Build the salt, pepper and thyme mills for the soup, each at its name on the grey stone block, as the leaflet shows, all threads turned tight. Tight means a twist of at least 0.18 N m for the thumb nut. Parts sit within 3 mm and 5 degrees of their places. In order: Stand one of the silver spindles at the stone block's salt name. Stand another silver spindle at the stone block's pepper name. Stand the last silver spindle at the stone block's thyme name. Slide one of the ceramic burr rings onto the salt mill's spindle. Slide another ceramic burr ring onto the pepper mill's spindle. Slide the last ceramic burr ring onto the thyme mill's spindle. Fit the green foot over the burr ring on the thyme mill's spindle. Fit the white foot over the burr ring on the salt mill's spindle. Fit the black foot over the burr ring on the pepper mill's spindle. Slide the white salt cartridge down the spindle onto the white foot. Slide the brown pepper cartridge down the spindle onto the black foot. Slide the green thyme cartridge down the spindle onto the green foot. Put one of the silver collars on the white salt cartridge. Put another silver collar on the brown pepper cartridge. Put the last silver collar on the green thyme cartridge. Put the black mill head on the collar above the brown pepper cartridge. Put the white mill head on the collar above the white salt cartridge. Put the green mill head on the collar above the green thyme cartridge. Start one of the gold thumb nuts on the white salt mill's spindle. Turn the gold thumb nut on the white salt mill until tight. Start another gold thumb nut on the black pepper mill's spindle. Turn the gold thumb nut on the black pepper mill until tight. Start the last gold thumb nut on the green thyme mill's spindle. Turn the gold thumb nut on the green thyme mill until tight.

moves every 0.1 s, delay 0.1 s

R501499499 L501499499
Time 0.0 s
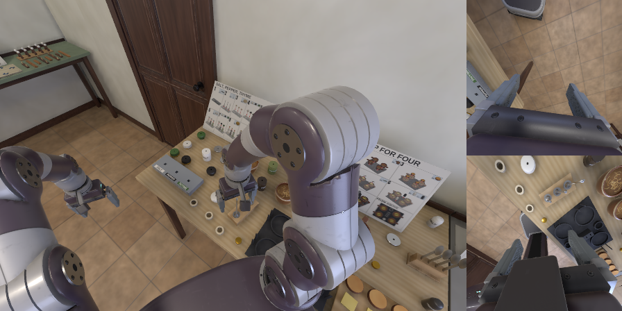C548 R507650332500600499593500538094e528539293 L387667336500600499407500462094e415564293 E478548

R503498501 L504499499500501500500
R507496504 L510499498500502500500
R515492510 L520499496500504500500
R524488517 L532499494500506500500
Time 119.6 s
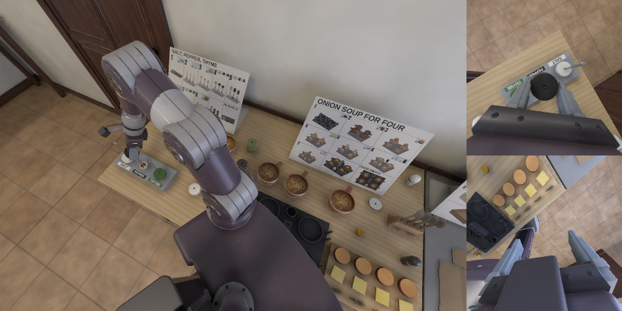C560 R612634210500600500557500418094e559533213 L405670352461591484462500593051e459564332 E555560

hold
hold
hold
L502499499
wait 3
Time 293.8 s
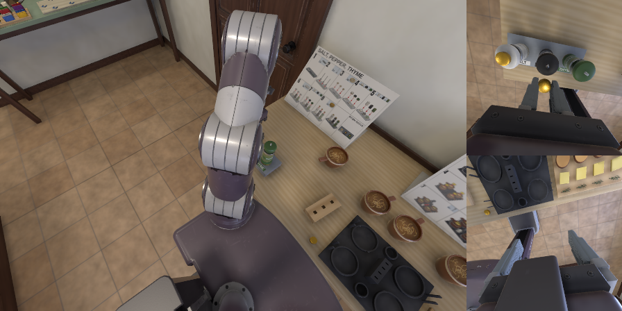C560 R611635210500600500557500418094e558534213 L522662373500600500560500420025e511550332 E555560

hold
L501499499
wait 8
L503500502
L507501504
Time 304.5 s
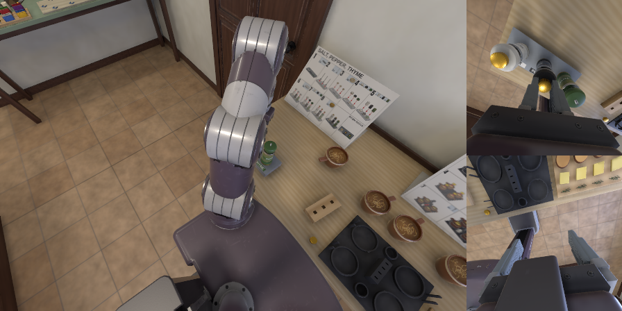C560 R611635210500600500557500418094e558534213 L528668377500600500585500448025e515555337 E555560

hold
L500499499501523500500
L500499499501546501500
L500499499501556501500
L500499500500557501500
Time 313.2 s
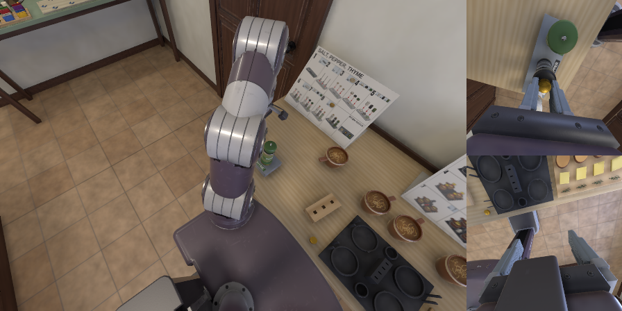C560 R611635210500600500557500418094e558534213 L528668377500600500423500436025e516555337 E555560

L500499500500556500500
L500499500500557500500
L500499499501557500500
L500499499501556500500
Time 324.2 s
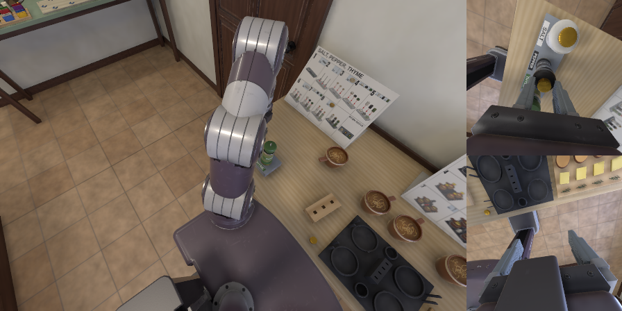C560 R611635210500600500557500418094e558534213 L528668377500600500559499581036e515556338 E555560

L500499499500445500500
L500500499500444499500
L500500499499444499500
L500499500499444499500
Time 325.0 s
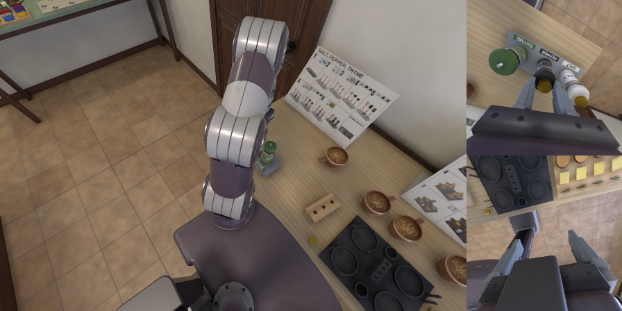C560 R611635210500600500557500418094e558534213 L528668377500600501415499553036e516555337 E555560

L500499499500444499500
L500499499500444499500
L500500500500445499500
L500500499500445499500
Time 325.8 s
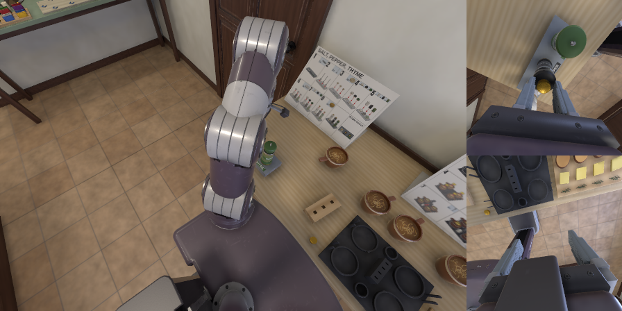C560 R611635210500600500557500418094e558534213 L529668377500600501454500411036e516555337 E555560

L499499500500444499500
L499499500500445499500
L500499499500449499500
L500499499500467500500
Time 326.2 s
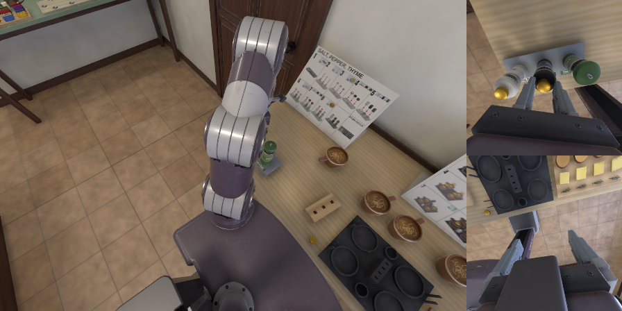C560 R611635210500600500557500418094e558534213 L528668377500600501533501406036e515555337 E555560

hold
L500499499500498500500
L500500499500500500476
hold
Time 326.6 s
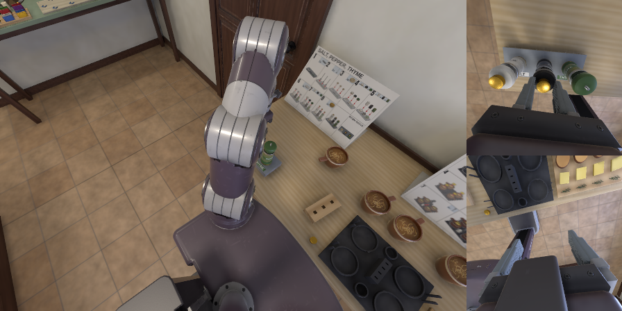C560 R611635210500600500557500418094e558534213 L528668377500600501551501414036e516555337 E555560

hold
hold
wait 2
L500499499500520500500
L500499499500539500500
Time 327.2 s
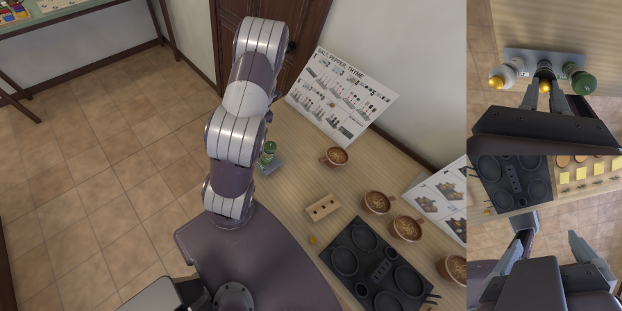C560 R611635210500600500557500418094e558534213 L528668377500600501548501412024e516556337 E555560

L500499499500547500500
L500499499500548500500
L500499499500548500500
L500499500500548500500
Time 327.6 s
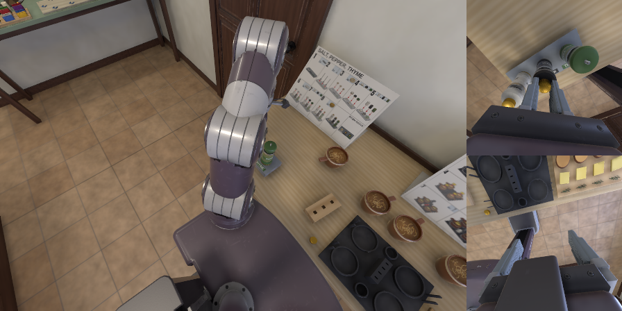C560 R611635210500600500557500418094e558534213 L529668377500600500481500402024e516556337 E555560

L499499500501548500500
L500499499501548500500
L500499499501548501500
L500499500501546501500
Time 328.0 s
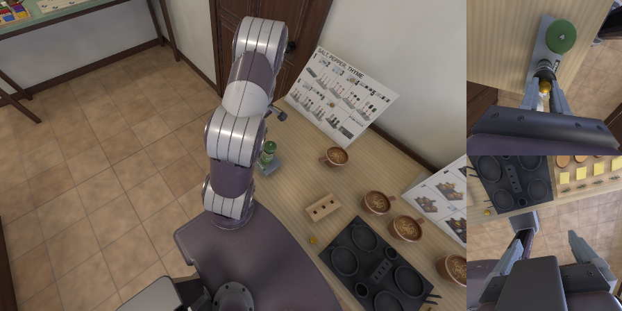C560 R611635210500600500557500418094e558534213 L528668377500600500422500437024e516556338 E555560

L500499500500539500500
L500499500500532500500
L500499499501528500500
L500499499501527500500
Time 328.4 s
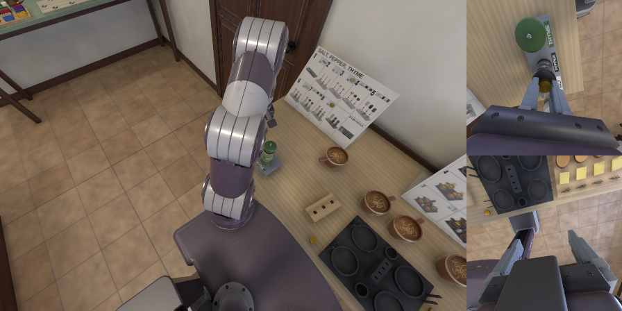C560 R611635210500600500557500418094e558534213 L528668377500600500401500487024e516556338 E555560

L500499499500527500500
L500499499500527500500
L500499499500527500500
L500499499500525500500
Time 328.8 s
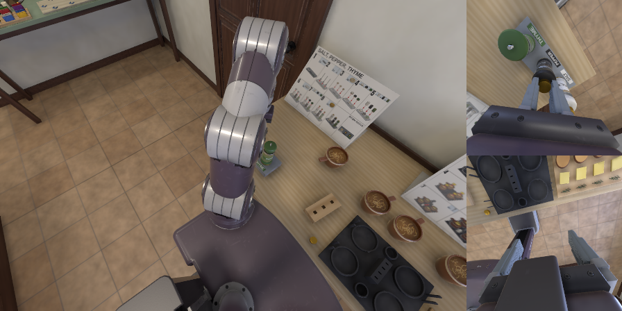C560 R611635210500600500557500418094e558534213 L528668377500600500404500527024e516556338 E555560

L500499499500519500500
L500499499500513500500
L500499499500510500500
L500499499500509500500
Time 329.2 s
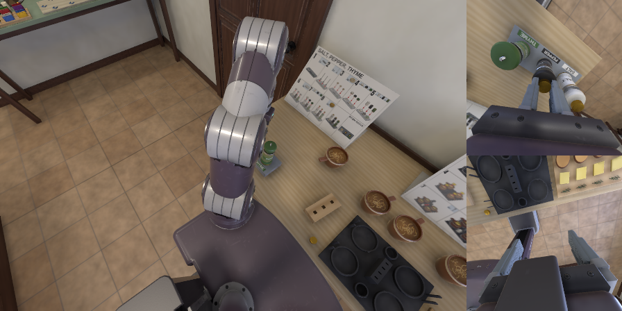C560 R611635210500600500557500418094e558534213 L528668377500600500413500550024e516556338 E555560

L500499499500509500500
L500499499501509500500
L500499499501509500500
L500499499500510500500
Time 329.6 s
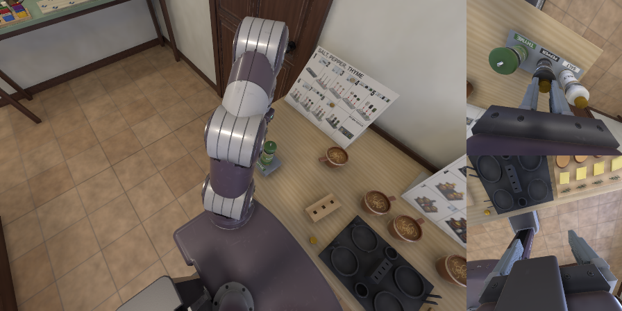C560 R611635210500600500557500418094e558534213 L529668377500600501421500561024e516556338 E555560

L499499499500510500500
L499499499500509500500
L500499499500509500500
L500499499500509500500
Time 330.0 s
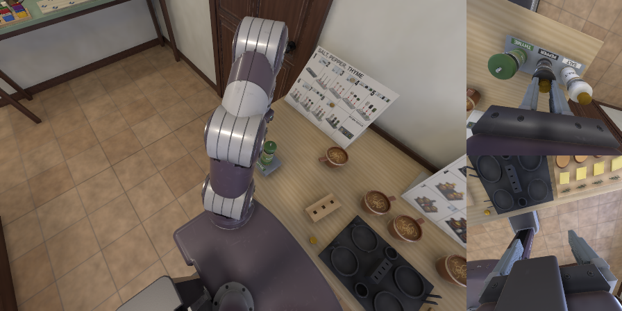C560 R611635210500600500557500418094e558534213 L528668377500600500429500571024e515556338 E555560

L500499499500510500500
L500499499500510500500
L500499499500509500500
L500499499500509500500
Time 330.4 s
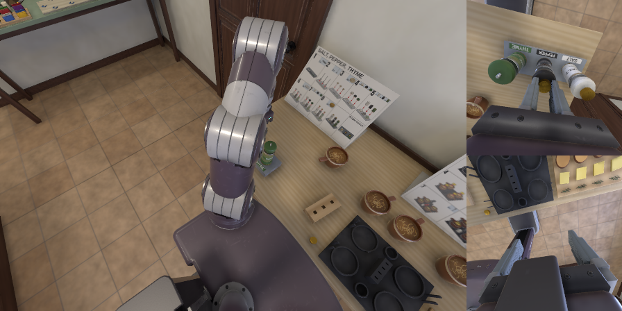C560 R611635210500600500557500418094e558534213 L528668377500600500440500580024e516556338 E555560

L500499499500509500500
L500499499500511500500
L500499499500517500500
L500499499501522500500
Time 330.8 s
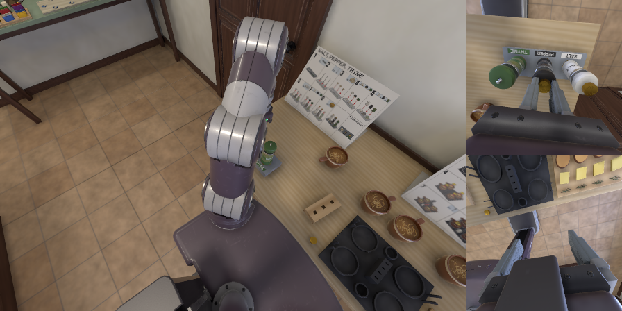C560 R611635210500600500557500418094e558534213 L529668377500600500452500588024e516556338 E555560

L500499499501519500500
L499499499500514501500
L499499499500511501500
L500499499500510500500
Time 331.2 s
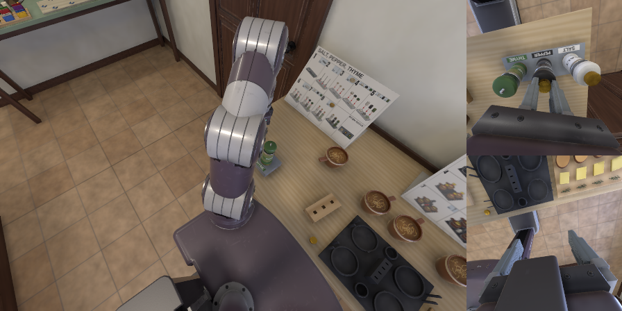C560 R611635210500600500557500418094e558534213 L528668377500600500475500597025e516556338 E555560

L500499499500509500500
L500499499500509500500
L500499499500510500500
L500499499500497500500
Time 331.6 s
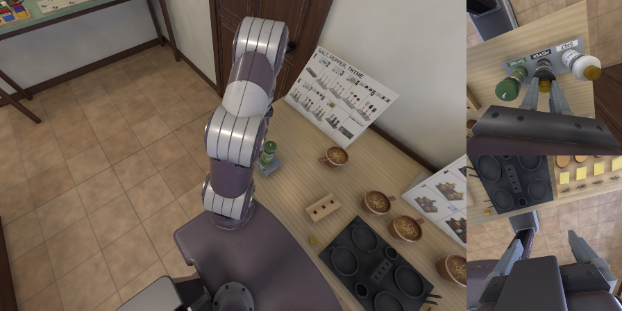C560 R611635210500600500557500418094e558534213 L529668377500600500488500599024e516556338 E555560

hold
hold
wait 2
L500499499500500500514
hold
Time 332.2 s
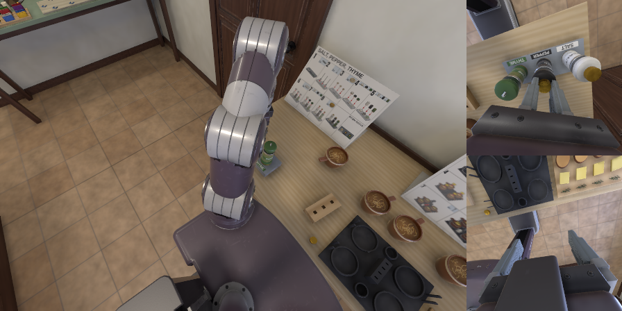C560 R611635210500600500557500418094e558534213 L529668377500600500483500599024e516556338 E555560

hold
hold
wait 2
L499493499
L500487498500499500500
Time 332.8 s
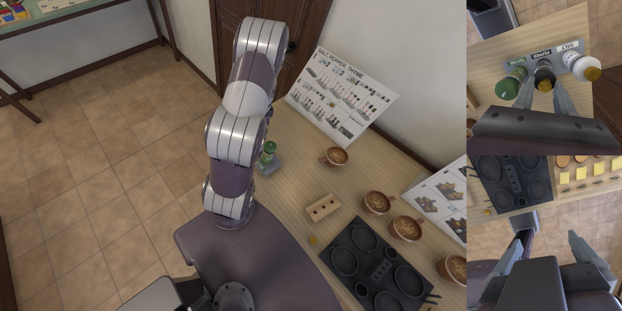C560 R611635210500600500557500418094e558534213 L529668377500600500483500599038e516556338 E555560

L504482490500496500500
L510482480500492500508
L517487467500487499500
L522495457500484499500
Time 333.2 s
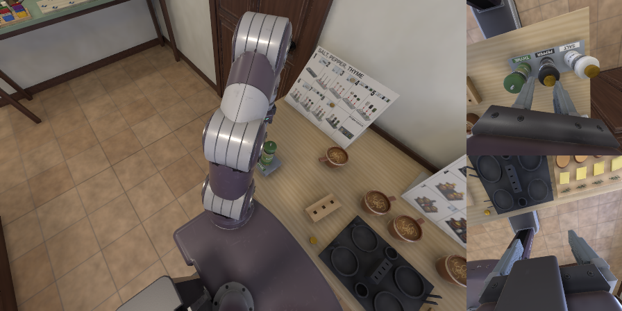C560 R611635210500600500557500418094e558534213 L530662373500600500477500597047e516551332 E555560

L523499453499482500500
L524499452499481500500
L524499452499481499500
L524500452499482499500
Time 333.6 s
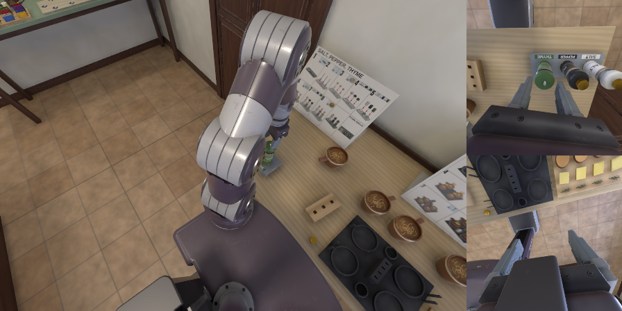C560 R611635210500600500557500418094e558534213 L540661355499600501453499589046e519547321 E555560

L524500452498482499500
L524500452498481499500
L524499452499481499500
L524499452499481499500
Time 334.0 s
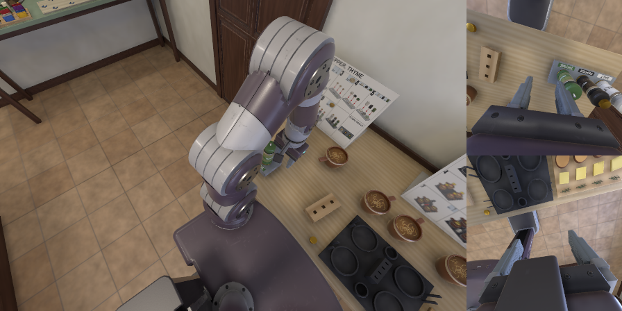C560 R611635210500600500557500418094e558534213 L550661335499600501431499573046e523544311 E555560

L524500452498481498500
L524500452498482498500
L524500452498482499500
L524500452498481499500
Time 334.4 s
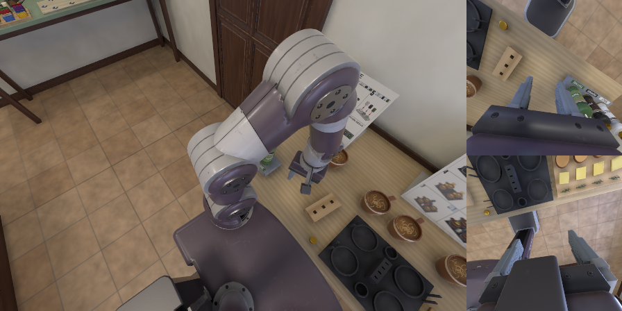C560 R611635210500600500557500418094e558534213 L559661315500600502414499551046e527544302 E555560

L524500452498481499500
L524500452498481499500
L523501453498481499500
L521503455498482499500
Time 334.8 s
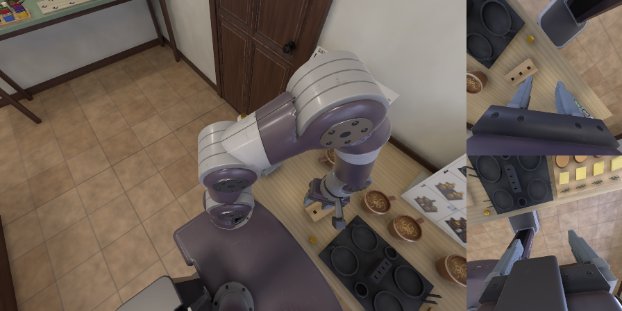C560 R611635210500600500557500418094e558534213 L569661296500600502403499526046e533545293 E555560

L519510461498482499500
L515519469498481499500
L510530479498481499500
L506538488498481499500
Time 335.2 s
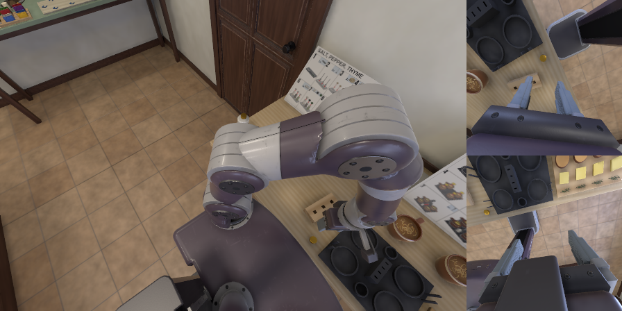C560 R611635210500600500557500418094e558534214 L577665280500600501400500499046e541550285 E555560

L503545495499481499500
L501549499499482499500
L499548500499483499500
L499543501500485499500
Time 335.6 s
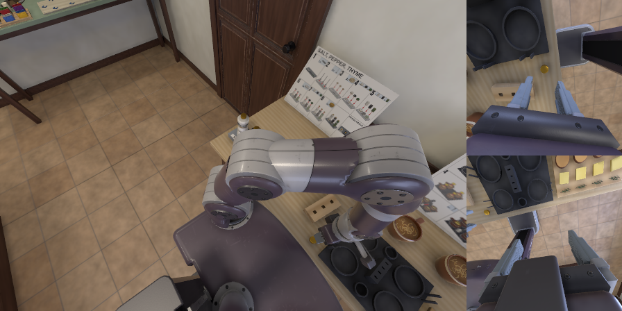C560 R611635210500600500557500418094e558534213 L579684276500600500404500472046e553562282 E555560

L499531501500489499500
L499519500499493499500
L499509500
L499503501500499499500
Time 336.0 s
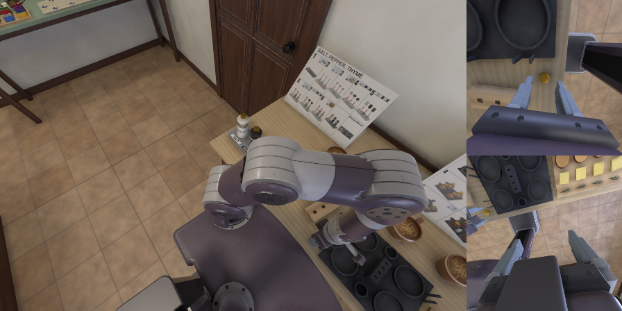C560 R611635210500600500557500418094e558534214 L579697276500600500410500456046e560573280 E555560

hold
hold
L499504501
L499509501
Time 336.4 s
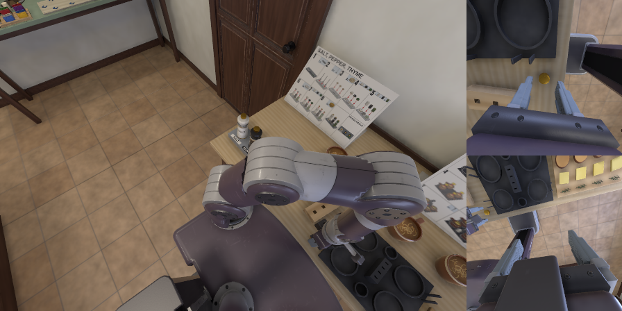C560 R611635210500600500557500418094e558534213 L579698276500600500411500455046e560574280 E555560

L499516501
L498521502500500500500
L498518501
L499512501
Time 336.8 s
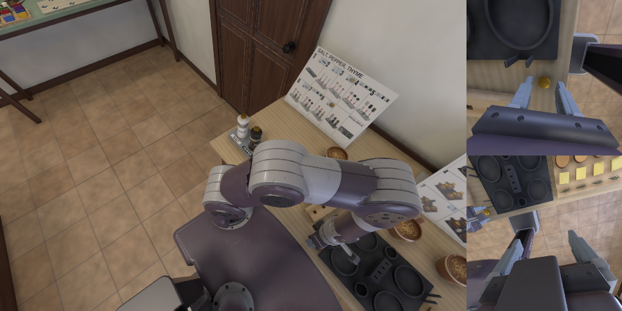C560 R611635210500600500557500418094e558534214 L579705277500600500411500455046e563580280 E555560

L499506500
hold
hold
L499499501500500500466
